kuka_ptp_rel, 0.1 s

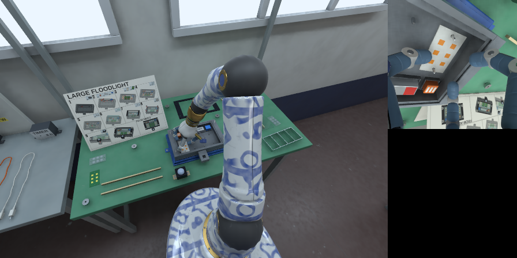R joints 17 33 14 114 22 38 -114, 478 51 862, 0 36 -93, -1 93 36, 54, tips 0 -39 140, 28 17 138, -28 18 139. Torso joints 518. Base. Camera 14 129 1538, 61 -19 -77, -29 -96 0

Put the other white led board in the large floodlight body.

PTP_REL {A1 -0.09, A2 -1.65, A3 -0.03, A4 -0.25, A5 -0.26, A6 1.75, A7 0.89}
GRIP(56.5)
SET_index({index_x 1.0, index_y 0.1, index_z 0.0})
SET_middle({middle_x -1.0, middle_y 0.1, middle_z 0.0})
